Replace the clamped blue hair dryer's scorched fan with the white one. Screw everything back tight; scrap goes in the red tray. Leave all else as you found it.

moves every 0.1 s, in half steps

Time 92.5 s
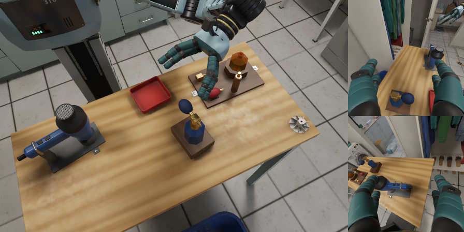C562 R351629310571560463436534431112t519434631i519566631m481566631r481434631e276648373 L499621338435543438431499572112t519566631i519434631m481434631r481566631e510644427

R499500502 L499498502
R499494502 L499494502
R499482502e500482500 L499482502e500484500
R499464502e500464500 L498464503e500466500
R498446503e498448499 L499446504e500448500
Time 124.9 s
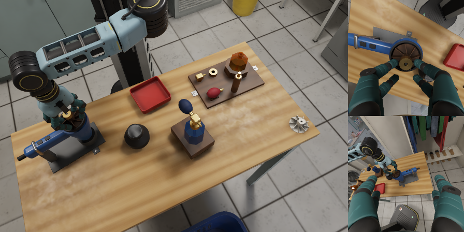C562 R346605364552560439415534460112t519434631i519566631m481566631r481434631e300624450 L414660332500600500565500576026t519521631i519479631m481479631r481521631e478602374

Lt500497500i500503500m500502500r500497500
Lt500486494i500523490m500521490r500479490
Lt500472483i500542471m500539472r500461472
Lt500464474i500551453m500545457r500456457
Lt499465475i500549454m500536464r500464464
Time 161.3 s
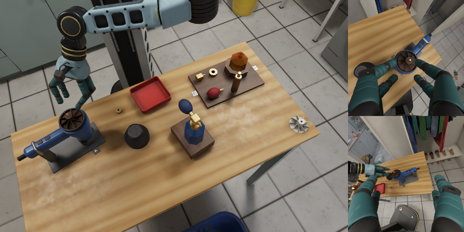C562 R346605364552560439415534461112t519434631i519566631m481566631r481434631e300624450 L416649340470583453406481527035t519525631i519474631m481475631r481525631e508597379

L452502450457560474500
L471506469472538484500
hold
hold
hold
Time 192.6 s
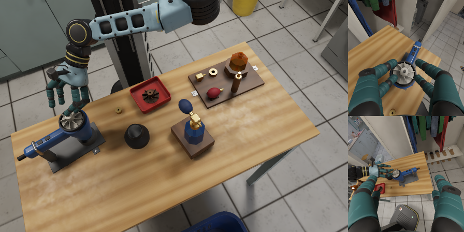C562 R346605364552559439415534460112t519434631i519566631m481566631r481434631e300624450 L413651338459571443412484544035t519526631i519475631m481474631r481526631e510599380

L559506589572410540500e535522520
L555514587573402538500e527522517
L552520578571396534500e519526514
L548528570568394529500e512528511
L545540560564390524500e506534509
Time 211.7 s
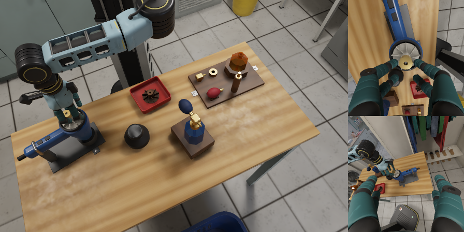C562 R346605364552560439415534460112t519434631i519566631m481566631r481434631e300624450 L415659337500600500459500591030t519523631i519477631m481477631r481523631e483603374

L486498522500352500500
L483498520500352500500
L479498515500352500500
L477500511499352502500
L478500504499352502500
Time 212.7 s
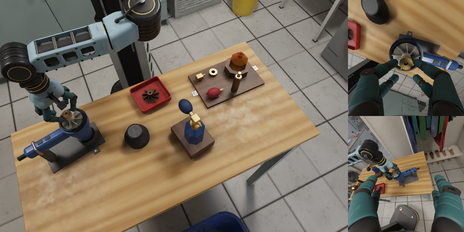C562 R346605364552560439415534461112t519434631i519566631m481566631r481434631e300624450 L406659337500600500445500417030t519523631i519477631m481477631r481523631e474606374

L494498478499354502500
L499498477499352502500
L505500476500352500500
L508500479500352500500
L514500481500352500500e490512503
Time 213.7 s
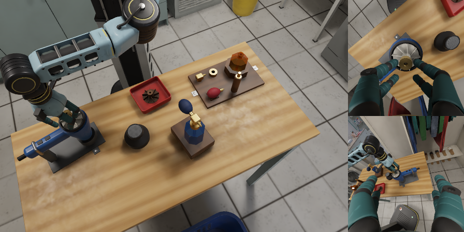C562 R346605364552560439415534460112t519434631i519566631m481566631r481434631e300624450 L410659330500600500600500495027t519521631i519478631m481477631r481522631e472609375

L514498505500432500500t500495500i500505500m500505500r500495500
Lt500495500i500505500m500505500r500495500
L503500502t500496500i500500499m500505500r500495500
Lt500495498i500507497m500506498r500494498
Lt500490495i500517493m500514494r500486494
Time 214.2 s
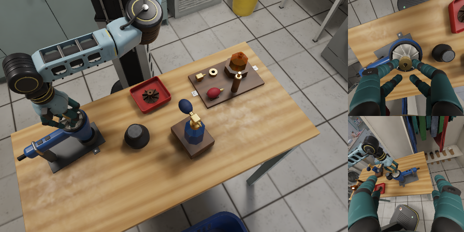C562 R346605364552560439415534460112t519434631i519566631m481566631r481434631e300624450 L411659330500600500599500515020t518517631i519480631m481486630r481514630e474610375

Lt500485493i500525489m500520490r500480490
Li500525490
L500498503500514500500t500485494i500525489
L493498503500556500500m500511495
L488498503500600500500
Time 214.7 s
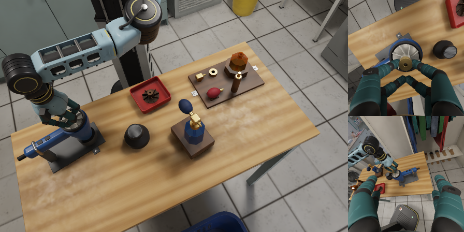C562 R346605364552560439415534461112t519434631i519566631m481566631r481434631e300624450 L411660330500600500600500499018t518516630i519482630m481494626r481506626e473610375

L483498507500632500500
L482498511500644500500
L484498515499646502500
L486498519499648502500
L491498523499648502500
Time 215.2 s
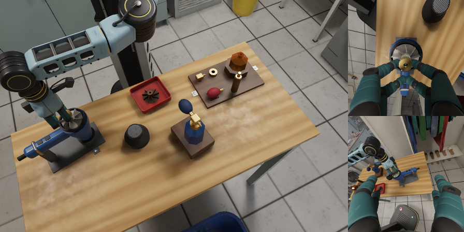C562 R346605364552560439415534461112t519434631i519566631m481566631r481434631e300624450 L407660332500600500551500414018t518516630i519482630m481494627r481506626e471607375

L495498524498648499500
L500498524500646500500
L504498525500646500500
L510498524500648500500
L514498522500648500500
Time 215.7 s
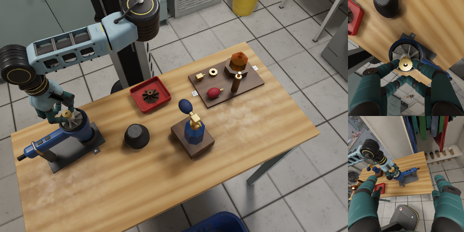C562 R346605364552560439415534460112t519434631i519566631m481566631r481434631e300624450 L406660337500600500450500414018t519516630i519482630m481494627r481506626e473606374

L518498520500648500500
L523498516500648500500
L523498512500648500500
L527498507500646500500
L526498502500646500500
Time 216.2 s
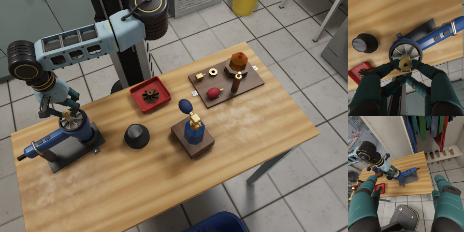C562 R346605364552559439415534460112t519434631i519566631m481566631r481434631e300624450 L410660339500600500400500502018t519516630i519482630m481494627r481506626e479605374

L526498499500646500500
L525498493500648500500
L523498489500648500500
L519498484500648500500
L515498483500648500500
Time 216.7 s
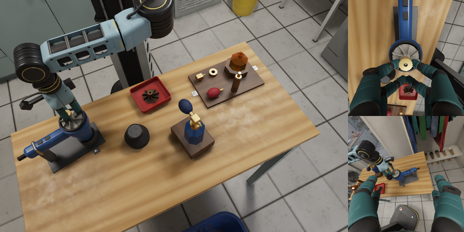C562 R346605364552560439415534460112t519434631i519566631m481566631r481434631e300624450 L414660337500600500453500588018t519516630i519482630m481494627r481506626e482603374

L510498480500648500500
L505498479500648500500t500490496i500516494m500507497r500493497
L501498478500648500500t500498499i500504499m500502499r500498499
L497498483499634502500t500501500i500498500m500499500r500501500
L497498490499592502500t500503500i500496500m500497500r500503500
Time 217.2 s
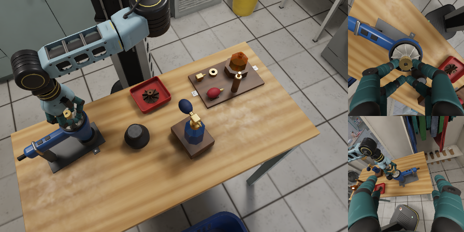C562 R346605364552560439415534461112t519434631i519566631m481566631r481434631e300624450 L415660332500600500550500586022t519518630i519480631m481493627r481507627e480602374

Lt500505500i500495500m500492501r500508501
Lt500506500i500495500m500488502r500511502
L502500501t500503500i500498500m500488503r500511503
Lm500491503r500509503
L505500504500486500500t500500501i500501500m500494502r500506502
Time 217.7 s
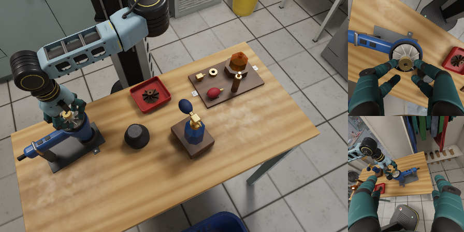C562 R346605364552560439415534460112t519434631i519566631m481566631r481434631e300624450 L414660332500600500561500580031t519523630i519476631m481480630r481520630e479601374

L507498510500444500500r500504501
L510498517500400500500
L508498523500368500500
L504500525500356500500m500499500e509514501
L500500524500354500500
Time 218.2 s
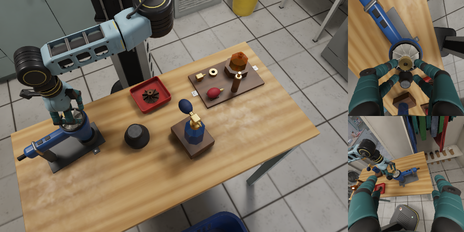C562 R346605364552560439415534460112t519434631i519566631m481566631r481434631e300624450 L415660335500600500489500599031t519523631i519476631m481477631r481523631e482602374

L492500524500354500500
L489498522500352500500
L486498519500352500500
L484498515500352500500
L480498510500352500500
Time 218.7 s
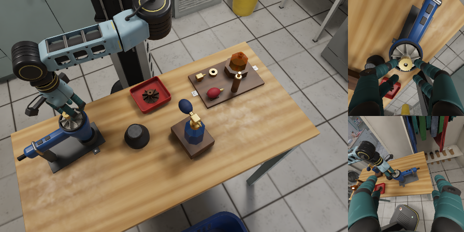C562 R346605364552560439415534460112t519434631i519566631m481566631r481434631e300624450 L412660339500600500408500539031t519523631i519476631m481477631r481523631e481604374

L479500505499352502500
L480500500499352502500
L481500496500354500500
L483498493500354500500
L484498488500352500500
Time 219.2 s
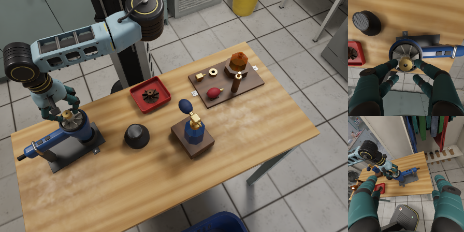C562 R346605364552560439415534461112t519434631i519566631m481566631r481434631e300624450 L408660338500600500421500439031t519523631i519476631m481477631r481523631e476606374

L489498485500352500500
L493498483500352500500
L497500480498354499500
L502500480498352499500
L507498480497352500500
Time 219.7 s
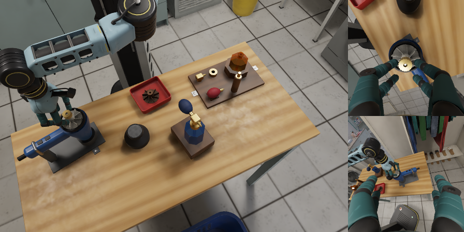C562 R346605364552560439415534461112t519434631i519566631m481566631r481434631e300624450 L406660334500600500515500401031t519523631i519476631m481477631r481523631e471606375

L511498481499352502500
L515498483499354502500e496512502
L519500487500354500500
L521500491500354500500
L524498495500352500500
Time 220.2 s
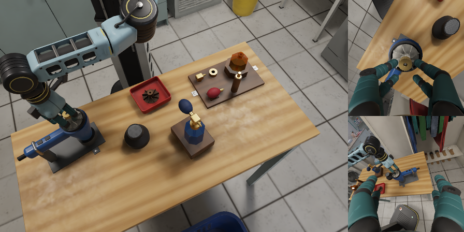C562 R346605364552560439415534460112t519434631i519566631m481566631r481434631e300624450 L409660330500600500594500465031t519523631i519476631m481477631r481523631e471608375

L521498498500366500500t500494499i500504500m500505500r500496500
L516498502500408500500
Lt500494500i500504500
Lt500501500i500504500m500505500r500496500
Li500501500r500496500
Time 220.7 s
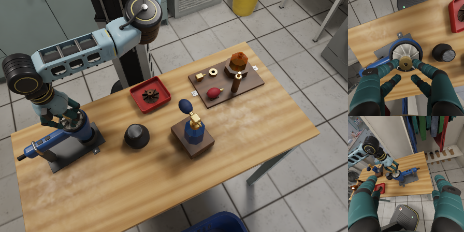C562 R346605364552560439415534460112t519434631i519566631m481566631r481434631e300624450 L411660330500600500599500515023t519519631i519480631m481483631r481518631e473610375

Lt500501500i500499500m500504500
Lt500495499i500506498m500505498r500496499
Lt500488496i500515494m500513494r500488495
Lt500483493i500524490m500520490r500480490
L496498502499534502500t500476488i500535480m500528482r500471482
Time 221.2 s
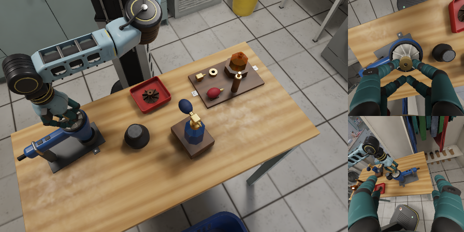C562 R346605364552560439415534460112t519434631i519566631m481566631r481434631e300624450 L411660330500600500599500514018t519517630i519482630m481495626r481506626e473610375

L489498505500580500500t500472485i500541473m500528479r500471479
L483498507500620500500
L480498510500640500500t500472485i500541473m500527480
L482498514500646500500
L486498519500646500500
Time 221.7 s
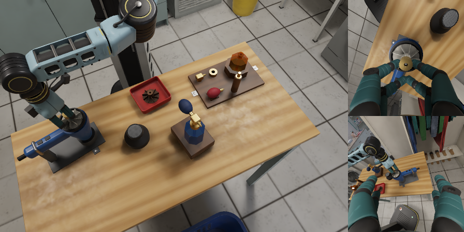C562 R346605364552560439415534461112t519434631i519566631m481566631r481434631e300624450 L407660331500600500575500434017t519516630i519483630m481496626r481506626e471608375

L491498523500646500500
L494498525500648500500
L500498527500648500500
L504498528500648500500
L510498527500648500500t500473486i500540474m500526481r500473481
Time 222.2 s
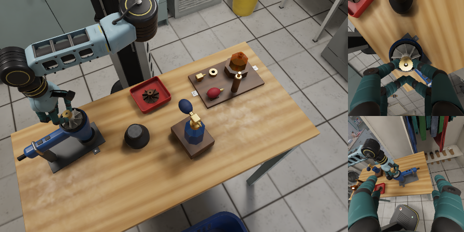C562 R346605364552560439415534461112t519434631i519566631m481566631r481434631e300624450 L406660336500600500479500402017t519517630i519483630m481496626r481506626e472606375

L514498525500646500500
L519498521500646500500
L523498516500646500500
L525498513500648500500
L529498508500648500500
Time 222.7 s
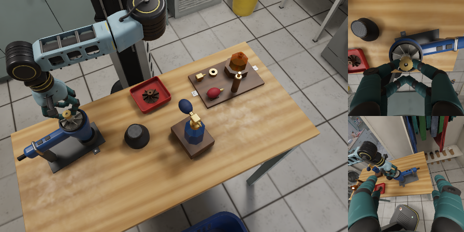C562 R346605364552559439415534460112t519434631i519566631m481566631r481434631e300624450 L409660339500600500404500471017t519517630i519483630m481496626r481506626e477605374

L528498503500648500500
L528498498500646500500
L527498493500646500500
L524498488500646500500
L522498484500648500500
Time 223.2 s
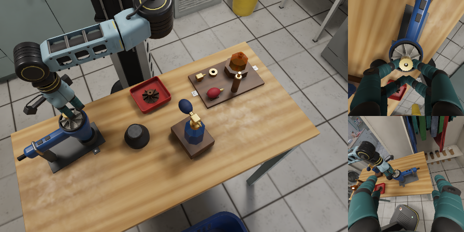C562 R346605364552559439415534460112t519434631i519566631m481566631r481434631e300624450 L414660338500600500428500569017t519517630i519483630m481496626r481506626e482603374

L517498480500648500500
L512498479500648500500
L506498477500646500500t499475488i500536478m500524484r500476484
L501498478500646500500t500488496i500518493m500511494r500488494
L496498478499646502500t500501500i500499500m500499500r500501500
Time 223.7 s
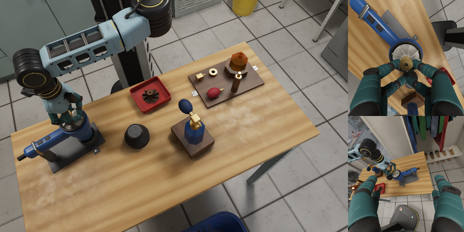C562 R346605364552560439415534460112t519434631i519566631m481566631r481434631e300624450 L415660333500600501525499597018t519517630i519483630m481495626r481506627e481602374

L496498485499614502500t500502500i500497500m500498500r500502500
L497500493497568500500t500504500i500496500m500496500r500504500
L501500498498528499500i500497500r500503500
hold
L502498501500502500500m500493502r500507502
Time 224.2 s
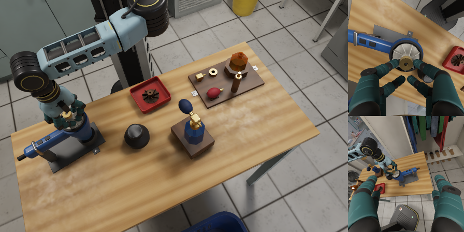C562 R346605364552560439415534460112t519434631i519566631m481566631r481434631e300624450 L414660332500600500561500579027t519522630i519478631m481491627r481511627e479601374

L502498504500498500500t500501500i500499500m500490503r500509502
L504498508500466500500m500489503r500510503
L509498514500420500500i500499500m500491502r500508502
L510498520500382500500t500501501m500494502r500505502
L508500523499362502500r500503501e514514501
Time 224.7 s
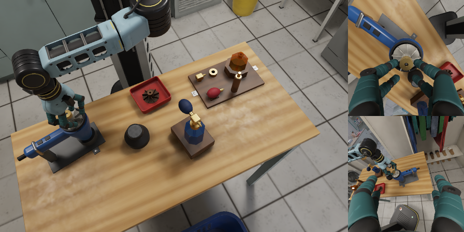C562 R346605364552560439415534460112t519434631i519566631m481566631r481434631e300624450 L415660334500600500521500598030t519523631i519477631m481478630r481522631e480601374

L504500525499354502500m500498501
L498500526500352500500
L492498524500352500500r500501500
L489498522500352500500
L484498518500352500500
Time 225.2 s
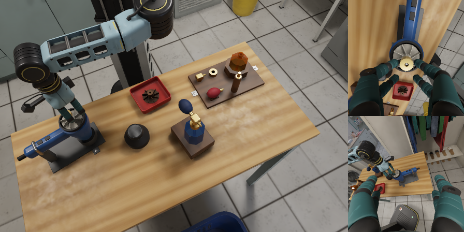C562 R346605364552560439415534460112t519434631i519566631m481566631r481434631e300624450 L414660338500600500425500566030t519523631i519477631m481477631r481523631e482604374

L482500514500352500500
L480500510499354502500
L481500506499354502500
L480498500499352502500
L481498496500352500500
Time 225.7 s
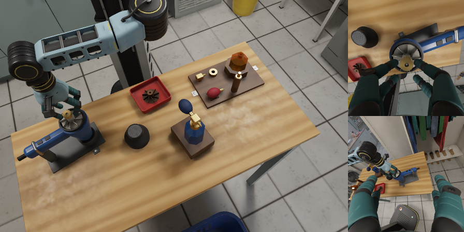C562 R346605364552560439415534461112t519434631i519566631m481566631r481434631e300624450 L409660339500600500406500467030t519523631i519477631m481477631r481523631e478605374

L483498490500352500500
L485498487500352500500
L489498485500352500500
L493500483500354500500
L497500480499354502500
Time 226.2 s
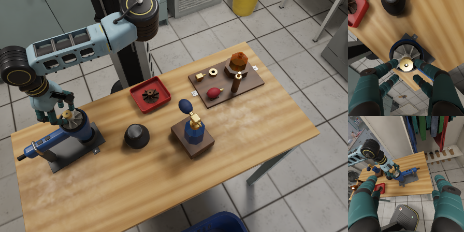C562 R346605364552560439415534461112t519434631i519566631m481566631r481434631e300624450 L406660336500600501483501401030t519523631i519477631m481477631r481523631e473606375

L502500480497354500500
L507498480498352499500
L513498482500352500500e490512503
L516498485500352500500
L519500487499352502500
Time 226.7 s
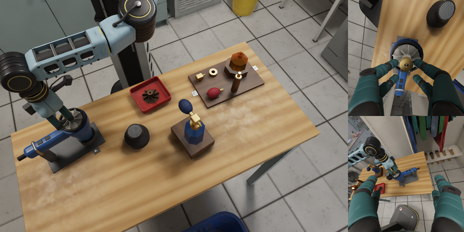C562 R346605364552560439415534460112t519434631i519566631m481566631r481434631e300624450 L407660331500600500578500437030t519523631i519477631m481477631r481523631e471608375

L524500490500352500500
L526500494500354500500t500497499i500501500m500502500r500498500
L521498498500388500500t500494499i500504500m500505500r500496500
L514498501500434500500t500495500r500496500
L506498502t500496500i500504500m500505500r500496500
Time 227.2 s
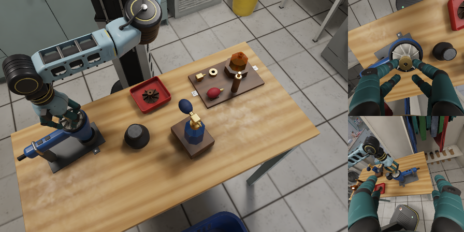C562 R346605364552560439415534460112t519434631i519566631m481566631r481434631e300624450 L411660330500600500599500513023t519519631i519479631m481481631r481520631e473610375

L503498502500492500500t500501500i500499500m500505500r500496500
Lr500496500
Lt500497499i500503499m500502499r500498499
Lt500484494i500522491m500519491r500481491
Lt500474487i500537480m500533479r500467480
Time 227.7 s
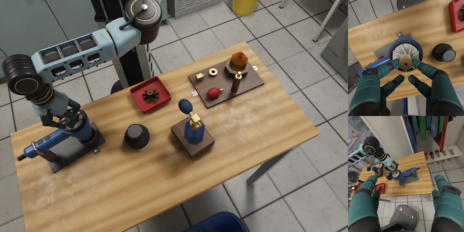C562 R346605364552560439415534460112t519434631i519566631m481566631r481434631e300624450 L411660330500600500599500515020t519517630i519481630m481494627r481508627e473610375

L500500503500514500500t500470484i500542473m500536474r500464475
L492498504500554500500m500528479r500472480
L485498504500594500500i500541473
L480498508500624500500
L482498511499634502500
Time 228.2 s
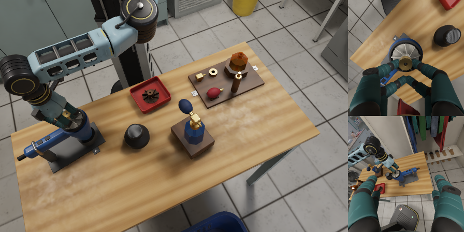C562 R346605363552560439415534461112t519434631i519566631m481566631r481434631e300624450 L409660330500600500593500463018t519516630i519482630m481496626r481506626e471608375

L483498517499638502500
L485498521500638500500
L488498523500638500500
L494498525500638500500
L497498528500638500500
